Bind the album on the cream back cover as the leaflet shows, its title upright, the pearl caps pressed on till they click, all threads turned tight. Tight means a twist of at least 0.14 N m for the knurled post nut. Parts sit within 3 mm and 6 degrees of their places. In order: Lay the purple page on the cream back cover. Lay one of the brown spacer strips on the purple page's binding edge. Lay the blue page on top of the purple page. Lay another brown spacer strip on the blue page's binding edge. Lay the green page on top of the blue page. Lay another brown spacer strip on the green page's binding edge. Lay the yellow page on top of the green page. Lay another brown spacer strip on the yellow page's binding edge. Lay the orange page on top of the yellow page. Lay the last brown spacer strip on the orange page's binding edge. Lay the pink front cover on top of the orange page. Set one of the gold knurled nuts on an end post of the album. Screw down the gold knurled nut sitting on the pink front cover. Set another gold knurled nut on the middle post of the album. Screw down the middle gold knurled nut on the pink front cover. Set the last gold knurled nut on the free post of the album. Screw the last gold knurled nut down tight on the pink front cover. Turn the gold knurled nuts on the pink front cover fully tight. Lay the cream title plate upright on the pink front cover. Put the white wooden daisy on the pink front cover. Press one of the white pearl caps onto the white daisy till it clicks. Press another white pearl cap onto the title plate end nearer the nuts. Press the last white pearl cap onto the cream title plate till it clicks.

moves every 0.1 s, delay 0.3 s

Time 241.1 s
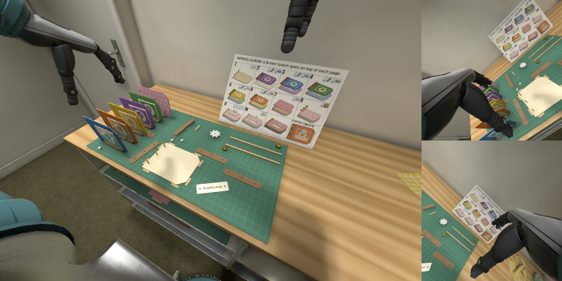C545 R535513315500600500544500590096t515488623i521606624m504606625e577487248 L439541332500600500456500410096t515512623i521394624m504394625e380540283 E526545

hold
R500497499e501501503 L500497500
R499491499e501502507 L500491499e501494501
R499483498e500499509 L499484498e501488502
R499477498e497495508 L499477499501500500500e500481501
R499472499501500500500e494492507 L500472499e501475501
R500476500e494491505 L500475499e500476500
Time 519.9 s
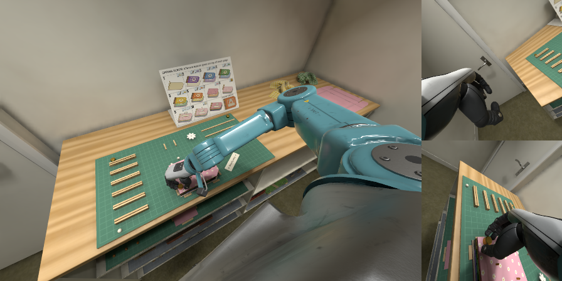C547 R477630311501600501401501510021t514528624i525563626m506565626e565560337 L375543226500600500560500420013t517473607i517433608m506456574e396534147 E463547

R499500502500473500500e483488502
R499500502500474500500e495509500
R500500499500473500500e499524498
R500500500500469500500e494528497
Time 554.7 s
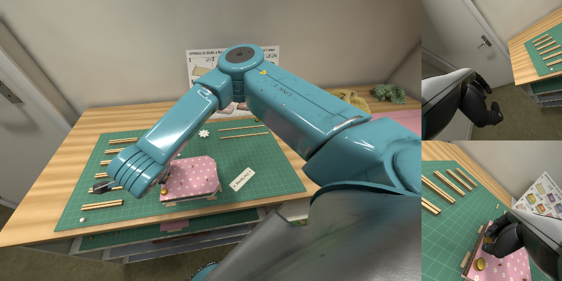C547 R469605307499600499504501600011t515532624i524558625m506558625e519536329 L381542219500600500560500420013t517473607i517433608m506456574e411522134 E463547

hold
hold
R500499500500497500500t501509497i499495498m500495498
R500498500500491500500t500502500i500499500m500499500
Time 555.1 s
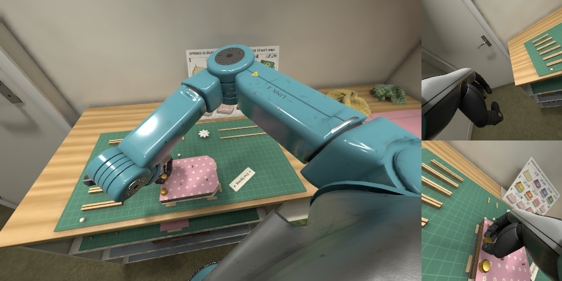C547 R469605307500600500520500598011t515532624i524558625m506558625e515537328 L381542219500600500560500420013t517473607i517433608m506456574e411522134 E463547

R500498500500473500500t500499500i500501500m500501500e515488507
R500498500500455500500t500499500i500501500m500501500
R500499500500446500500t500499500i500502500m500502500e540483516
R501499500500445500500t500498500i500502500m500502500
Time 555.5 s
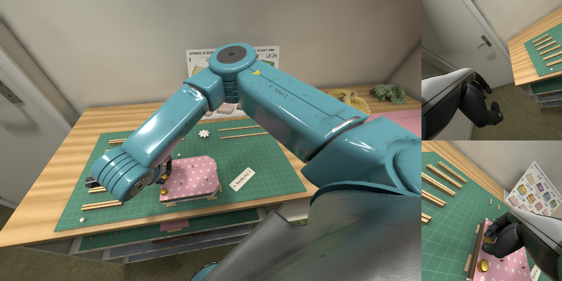C547 R469604307500600500509500600013t516531624i525559625m507559626e516536328 L381542219500600500560500420013t517473607i517433608m506456574e411522134 E463547

R501500500500445500500i500502499m500503499e551489513
R501500500500444500500i500501500
R501500500500444500500t500501500m500501500e547487505
R500500500499447500500
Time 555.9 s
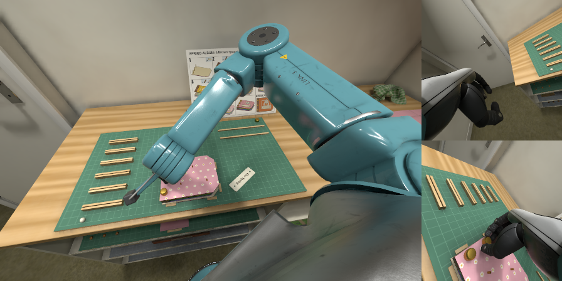C547 R469604307500600500445500583017t516529624i525561626m507561626e532530334 L381542219500600500560500420013t517473607i517433608m506456574e411522134 E463547

R499499501499463500500
R499499501499479501500
R500500501499486500500i500501500
R500500501500488500500i499502500m500501500
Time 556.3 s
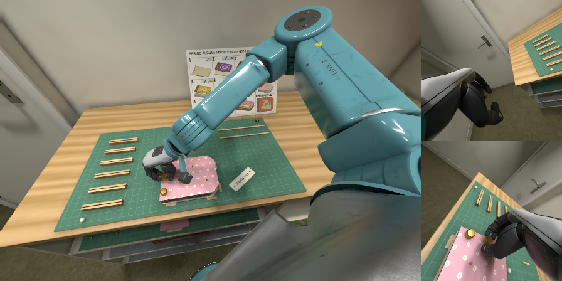C547 R469604306501600500401501510019t516529624i525562626m507563625e549524336 L381542219500600500560500420013t517473607i517433608m506456574e411522134 E463547

R500500500500488500500
R500501499500488500500m500501500e489482493
R500500500500488500500t499500500i500501500m500501500
R500500500500488499500e483478489
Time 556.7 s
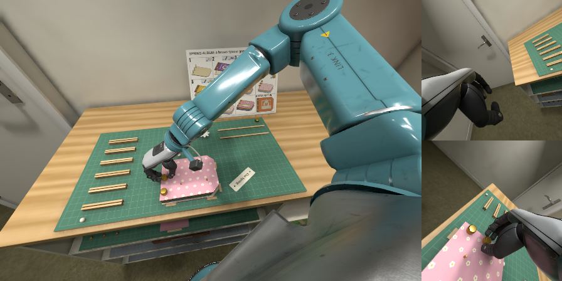C547 R469604307500600500401500488019t516529624i524563626m507564625e550519335 L381542219500600500560500420013t517473607i517433608m506456574e411522134 E463547

R499500501500488500500
R498500501500484500500
R499500500500479500500e525550520
R502501501500476500500
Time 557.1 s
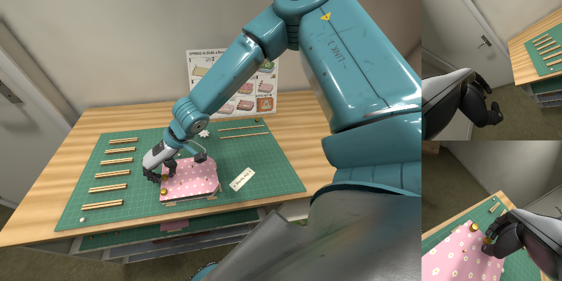C547 R469604307500600500404500470021t515529624i524564626m507565625e545510331 L381542219500600500560500420013t517473607i517433608m506456574e411522134 E463547

R501500501500475500500e511544510
R500500500500469500500
R501501501500458500500
R500501500500449500500
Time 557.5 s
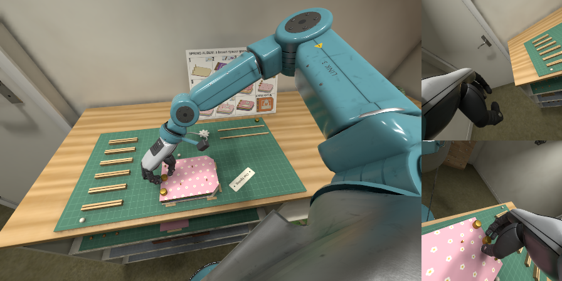C548 R469604307500600500418500443021t515529625i524565626m507565625e550525336 L381542219500600500560500420013t517473607i517433608m506456574e410522134 E463547

R499500499500445500500e456515494
R499500499501444500500
R500500500501444500500e451504486
R500501500501444500500
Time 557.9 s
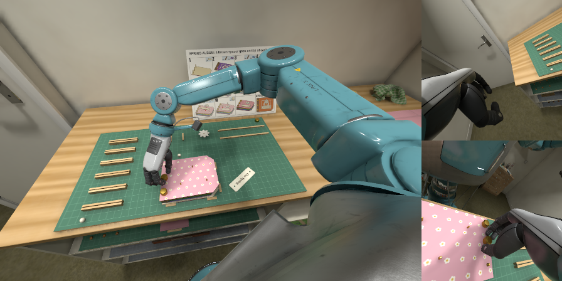C547 R469604307500600499468499405021t515529625i524565626m507565625e544539337 L381542219500600500560500420013t517473607i517433608m506456574e411522134 E463547

R500501500502444500500e455493480
R500501500502454499500
R499499501502475499500
R500500501
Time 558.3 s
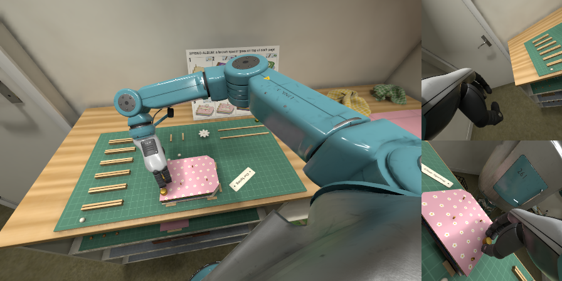C547 R469604306499600498548499412021t515529625i524565626m507565625e524542332 L381542218500600500560500420013t517473607i517433608m506456574e411522134 E463547

hold
hold
R500501500501501500500t500506500i500494500m500495500
R500501500500502500500
